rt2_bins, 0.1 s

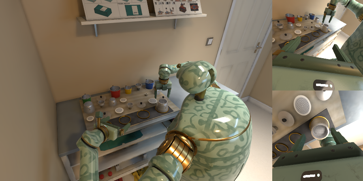R 387 -290 992, 0 0 -100, -74 -67 0, 86. L 400 181 1090, 16 -94 -32, -98 -17 2, 110. Base. Camera -4 592 1637, 49 -69 -53, -81 -58 0

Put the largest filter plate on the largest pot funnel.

0 142 122 122 128 128 128 56 128 128 128 128 128 128 0 128 128 128
